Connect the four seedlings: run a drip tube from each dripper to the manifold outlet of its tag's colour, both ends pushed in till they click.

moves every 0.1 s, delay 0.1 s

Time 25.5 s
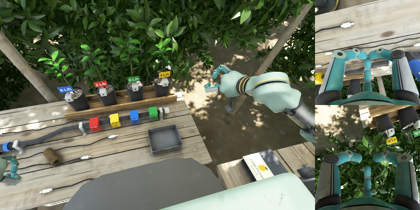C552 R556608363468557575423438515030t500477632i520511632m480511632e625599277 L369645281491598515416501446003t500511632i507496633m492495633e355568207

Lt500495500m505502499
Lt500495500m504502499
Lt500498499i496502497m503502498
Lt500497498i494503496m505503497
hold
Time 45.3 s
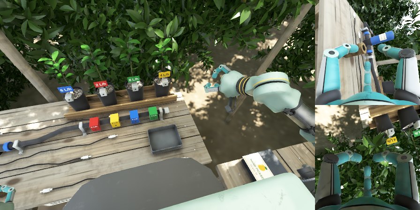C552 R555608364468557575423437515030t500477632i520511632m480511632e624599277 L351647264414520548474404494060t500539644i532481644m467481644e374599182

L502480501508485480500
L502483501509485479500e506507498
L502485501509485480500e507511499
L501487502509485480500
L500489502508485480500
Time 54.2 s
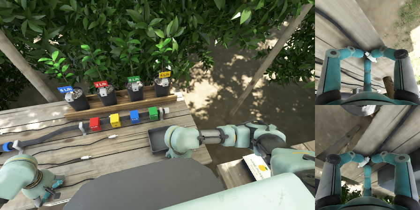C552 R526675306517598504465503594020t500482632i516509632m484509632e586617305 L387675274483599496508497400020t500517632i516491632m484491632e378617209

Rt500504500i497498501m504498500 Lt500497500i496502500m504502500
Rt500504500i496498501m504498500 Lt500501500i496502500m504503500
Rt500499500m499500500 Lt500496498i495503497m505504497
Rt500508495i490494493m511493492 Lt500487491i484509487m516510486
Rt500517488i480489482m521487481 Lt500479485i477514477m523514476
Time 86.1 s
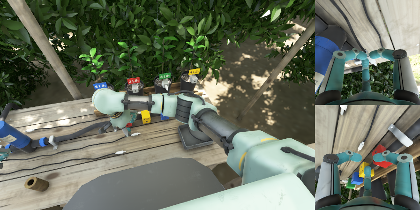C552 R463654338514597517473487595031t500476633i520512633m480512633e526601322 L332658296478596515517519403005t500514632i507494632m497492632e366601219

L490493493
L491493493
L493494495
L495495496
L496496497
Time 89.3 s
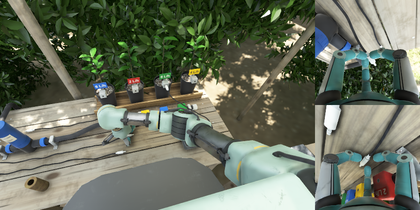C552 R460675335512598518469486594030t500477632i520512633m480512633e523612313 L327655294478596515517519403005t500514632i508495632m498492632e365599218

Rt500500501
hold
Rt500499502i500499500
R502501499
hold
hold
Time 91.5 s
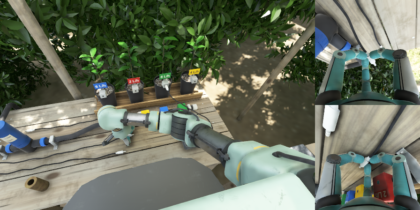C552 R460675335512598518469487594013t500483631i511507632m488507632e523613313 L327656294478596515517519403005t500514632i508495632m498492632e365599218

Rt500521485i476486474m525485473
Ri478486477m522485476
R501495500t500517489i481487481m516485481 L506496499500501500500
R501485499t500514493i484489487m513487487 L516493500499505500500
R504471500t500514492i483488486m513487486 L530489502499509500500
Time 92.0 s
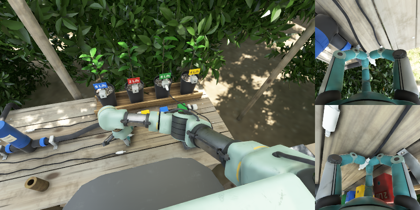C552 R460675335513598518469487594006t500486630i508507630m496508629e523613312 L327655294478596515516519403005t500514632i508495632m498492632e365599218

R509455501501499501500i483488485 L546484504498515500500e499497495
R521446503503497501500 L559480505497519500500e498496496
R537445507507495502500 L567477505496522501500e497495499
R553449510509493502500t500517489i480487481m516485481 L571476506496523501500e497494504
R563453512511492503500t500519487i478485478m518484478 L573476506496524500500e497495509
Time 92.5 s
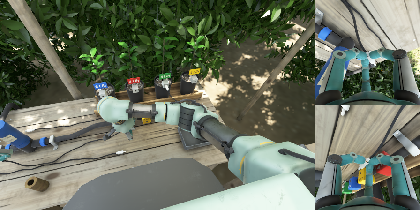C552 R469657337510597524465481592006t500486631i508507631m496508630e534606321 L348648296481597517493515401005t500514632i508495632m498492632e364596216

R567455513511492503500t500521485i476484475m520483475 L574475507496524500500e498497516
R568457513512492503500 L573475506496524500500
R568458513512492502500i476484474 L573476506496524500500
R569459513512491502500t500521485m521482474e574482502 L573477507496524500500
R570461513512491502500e576487493 L573479508496524500500
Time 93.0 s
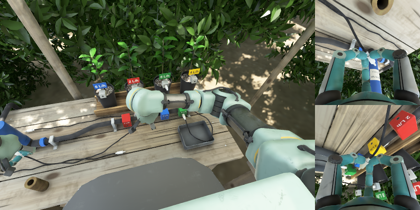C552 R493641343502592539457465583006t500486631i508507631m496508631e561598327 L376640299486597517462510408005t500514632i508495632m498492632e362595223

R572464513512491503500 L574481510496524500500
R573467514513491503500 L574483511497524500500
R574471515513491503500i476484475m520483475 L575486513497523500500e516508560
R576475515513491503500t500517489i480486481m516485481 L575490515497522500500e521508564
R577479515514490503500t500516490i481487483m515486483 L575493516496522500500e526508568
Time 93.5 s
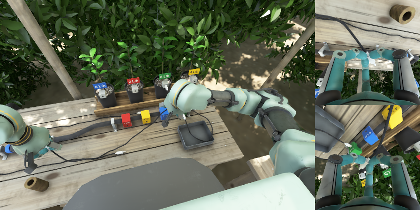C552 R520629349493584553449451571006t500486631i508507631m497508631e593595318 L403634303490598516436506424005t500514632i508495632m498492632e366597242

R578483515514490504500 L574496518497521501500e529503569
R578487516515490503500 L574499519497521501500e533499569
R578491516515490503500 L572503521497519500500
R577493516515489503500 L571506522497518500500e541499563
R575495516515489503500 L569509523497517500500
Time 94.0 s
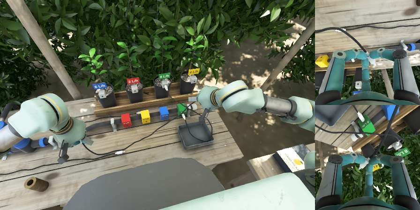C552 R546625355483574565445439556006t500486632i508507632m497508631e619587297 L428634310493599514419503441005t500514632i508495632m498492632e374597263

R571496515514489503500t500517488i480486481m516485481 L568512524498517500500
R565497513513490503500t500518488i480486480 L568513524498517500500
R556497511511491503500t500516489i481487482m515486482 L568514525498517500500
R545498508509493503500 L569515525498517500500
R533498505507494502500 L569515526498517500500
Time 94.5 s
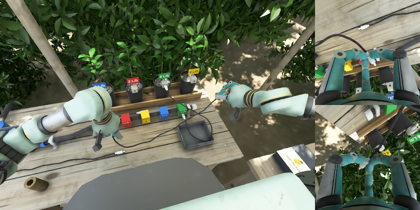C552 R572623362472562574441428538006t500486632i508507632m497508631e636562276 L454639320496599512408501460005t500514632i508495632m498492632e393599283

R523499503 L569515526498517500500
L568516526498516500500
L563520524498515500500
R501498498 L552528522498512500500
L537536518499509500500e553532490
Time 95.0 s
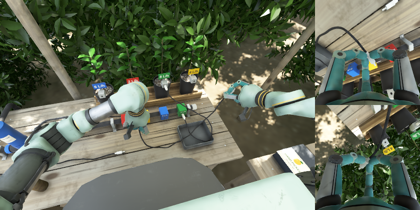C552 R579623363468558575441426532006t500486632i508507632m497508631e637554272 L482647331497600508402499482005t500514632i508495632m498492632e423606295

L520539513e539533483
L507537508500503499500
L500529505
L498520503
L498511502
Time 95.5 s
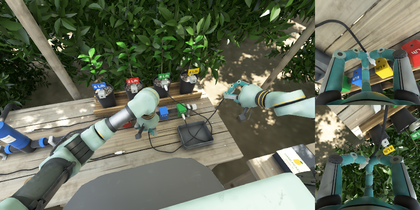C552 R579623363468558575441426532006t500486632i508507632m497508631e637554272 L487660335498600507401499488005t500514632i508495632m498492632e432615290

L499505500501500500500
hold
L499500499
hold
hold
hold
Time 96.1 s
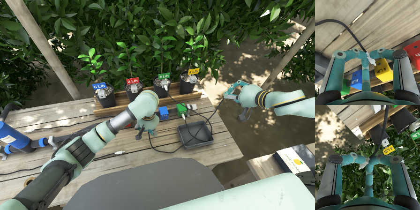C552 R579623363468558575441426532006t500486632i508507632m497508631e637554272 L487663336498600508401499488005t500514632i508495632m498492632e433617288

hold
hold
hold
R499498498 L498498498
R498498498
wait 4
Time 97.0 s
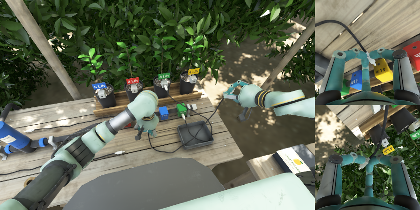C552 R578623363468558575441426532006t500486632i508507632m497508631e637555272 L487662336498600508401499487005t500514632i508495632m498492632e433617288

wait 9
L498501504496498499500
L497504508492497498500
L496506512491496498500
L496507512492496498500
L497506511
L497504509
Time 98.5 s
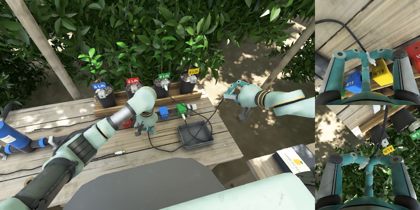C552 R578623363468558575441426532006t500486632i508507632m497508631e637555272 L486665339500600499401500484005t500514632i508495632m498492632e436614291

L497502508
L498499507500500500500
L497499507
L497498508
hold
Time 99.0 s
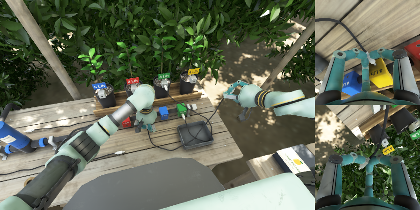C552 R578623363468558575441426532006t500486632i508507632m497508631e637555272 L485666342500600498401500483005t500514632i508495632m498492632e437613292

hold
hold
hold
L498497507500506500500
R499499499 L500495509500512500500
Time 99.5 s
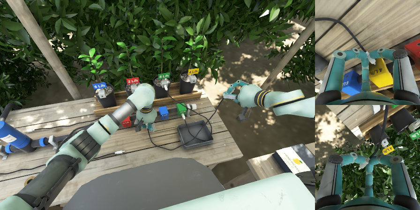C552 R578623364468558575441426532006t500486632i508507632m497508631e637555273 L485666344500600498401500484005t500514632i508495632m499492632e438613293

L502494511500518500500
L503492512500519500500
L503492513501516500500
L503493514
hold
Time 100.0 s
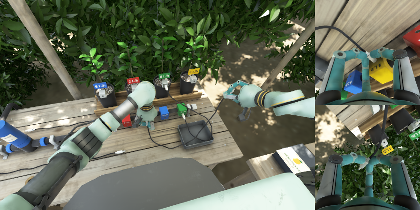C552 R579623364468558575441426531006t500486632i508507632m497508631e638555274 L486665346500600497400500503006t500516633i507495632m498493632e440611295

Lt500476481i474516470m522518470
L502494510501502500500
hold
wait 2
R498500502499497498500 L501496505501501500500t500478483i476515474m520516474
R496500503497494495500 L500498500500500500500t500489492i489508488m507508488
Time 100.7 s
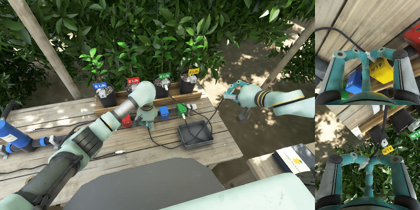C551 R579623364468558575441426531006t500486632i508507632m497508631e638555274 L486665346500600497400500504006t500516633i507494633m498493632e440611296

R493500504495490491500 L499499499t500502498i506498498m490498498
R490499504493487489500 L500498499t500507500i513494500m484494500
R487498503491484487500 L500493496t500508500i515494501m484494502
R484497501490482485500 L501485490t500506501i511495502m485495503
R482497499490481484500 L501471483t500503500i504498501m489498502
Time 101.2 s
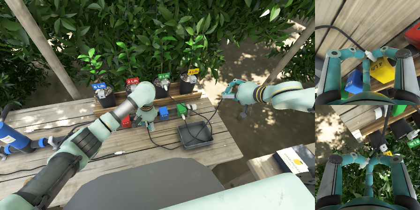C552 R576624364466567566428436528006t500486632i508507632m497508631e636559274 L485665344500600497400500503028t500523633i519489632m483488632e438611293

R481497499490480484500 L501457478501500500500t500499500i499500500m494500501
R481499500489480484500 L490448476504497499500i499500500m501501500e469485507
R481499502489480484500 L475446476507493497500m504502500e451483503
R481500502489480483500 L454451480511488495500e435488492
R481500503489480483500 L439459484515485493500e426494480
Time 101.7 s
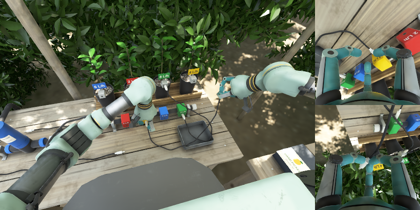C552 R569624365468582547411456515006t500486632i508507632m497508631e631571283 L483649337501600502400501500032t500523633i520488632m478488633e424606295

R480501503490480483500 L429465487517483492500e424500468
R480502503490480483500 L426469488518482492500e428505459
R479503503490481483500 L425472489518482492500e434507453
R479505504490481483500 L425473490518482492500e440509447
R478506505490481483500 L425476491519482492500e445511442
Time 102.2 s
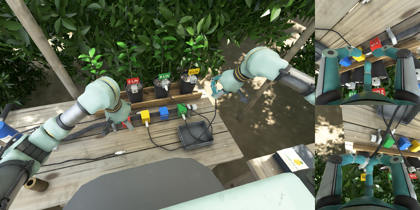C552 R563626366477593528403478495006t500486632i508507632m497508631e621579298 L457636333508596526403514479030t500523633i520488632m480489633e397608279

R477508507490481483500 L425478491519482492500e451512437
R476510510490482483500 L425481491519482492500e457512433
R476512515491483484500 L425483490519482492500e463512429
R479514521493487488500 L425486490519482492500e469510427
R483515527496491492500 L425488491519482493500e474509425
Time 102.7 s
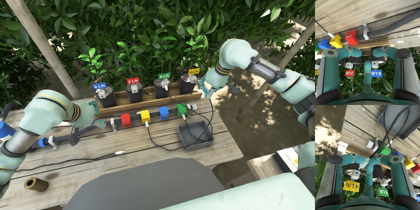C552 R556630369491599513403495475006t500486632i508507632m497508631e609582311 L432629331510587548412530464030t500523633i520488632m480489633e383611259

R488514526 L425490491519481493500e480507426
R493511521499498498500 L426492491519481493500e486506428
R496507513 L429493491519482493500e492506433
R498503507 L433494492518484493500e498507441
L442495493516486494500
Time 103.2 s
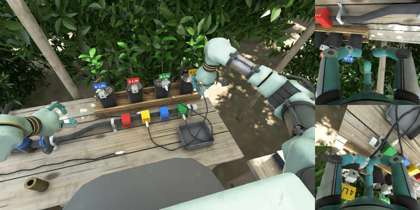C552 R551635378498600507406500467006t500486632i508507632m497508631e597585319 L401625329503570571427550453030t500523633i520488632m480489633e375614226

R500499501 L450496494513487495500
R500499500501500500500 L462497495510490496500
R500499500 L472497496508492497500
L483498497
L491498498
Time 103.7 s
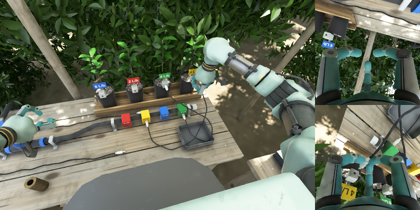C552 R551635379498600508406501467006t500486632i508507632m497508631e597585320 L384624328496559581438562452030t500523633i520488632m480489633e376616215

hold
hold
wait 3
L501499499
R501498499 L502499499
L503499500
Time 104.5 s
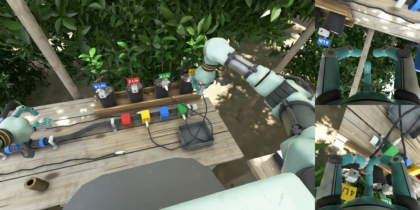C552 R551635379498600508406501467006t500486632i508507632m497508631e597585320 L383624327495557582439563452030t500523633i520488632m480489633e376616214

hold
R501499499
R501499499
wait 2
R498499506499502500500
R496499512497504500500
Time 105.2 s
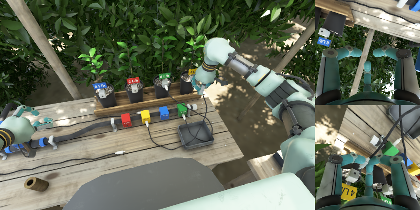C552 R551635379498600508406501467006t500486632i508507632m497508631e596585320 L383624328495557582439563452030t500523633i520488632m480489633e376616215

R494499518497504500500
R494499518497504499500
R495500515
R497501511
R498501508
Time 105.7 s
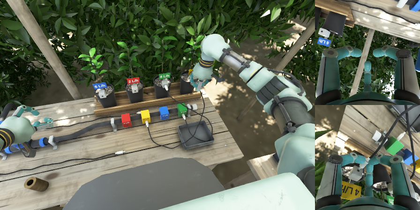C552 R549636385499600505404500472006t500486632i508507632m497508631e589584324 L383624328495558582439563452030t500523633i520488632m480489633e376616215

R498500507
R498498507
R498498508
Rt500518487i479486479m517484479
Rt500520485i477485475m519483476
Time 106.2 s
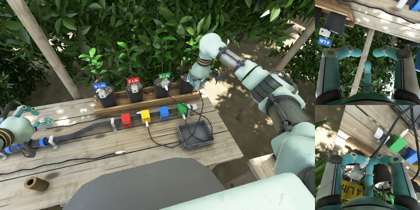C552 R548637388499600504404500472006t500486631i509507632m497508631e586584327 L383624328495557582438563452030t500523633i520488632m480489633e376616216

Rt500522483i474484472m520482473
hold
hold
hold
R497496508501496501500
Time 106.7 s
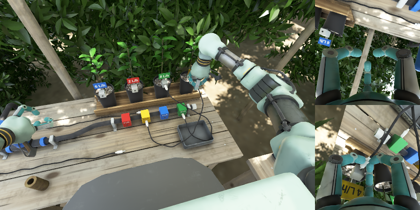C551 R548637389499600505404501472006t500486631i509507632m498508631e585585327 L383624329495557582439563452030t500523633i520488632m480489633e376617217

R496495509501493501500
R494494511501490501500
R493494513500489501500
R492494514
R491494516
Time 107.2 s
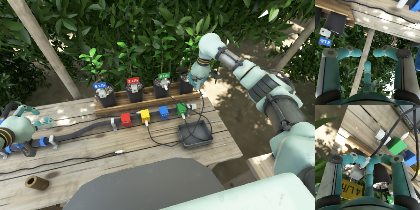C551 R548636390499600504407501463007t500486632i511507632m499508631e584585328 L383623329495557582438563452030t500523633i520488632m480489633e375617218

R490495516501497501500
R490495515
hold
hold
hold
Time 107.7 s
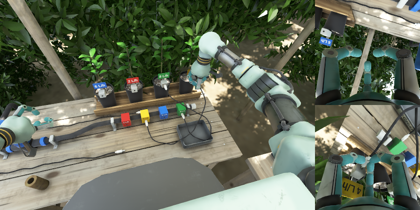C551 R549636391499600505408501461008t500486632i513506632m501508631e583584329 L382623329495557582438563452030t500523633i520488632m480489633e375617218

hold
hold
R490496508
R490493508
R490492508
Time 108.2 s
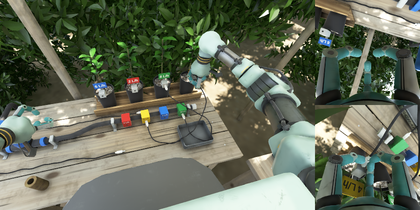C551 R548636392499600505408501461008t500486632i513505632m502508631e583584329 L383623329495557582438563452030t500523633i520488632m480489633e376617217

R491491508
hold
Rt500523482i469485470m517482473
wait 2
R490492509
hold
R490492511
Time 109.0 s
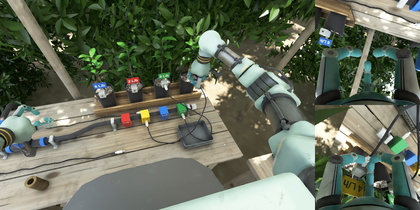C551 R548635391499600504408500461008t500486632i513506633m502508631e583584329 L383623329495557582438563452030t500523633i520488632m480489633e375617217

hold
R490492511
hold
R490492511
L498501502
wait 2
R490492512
hold
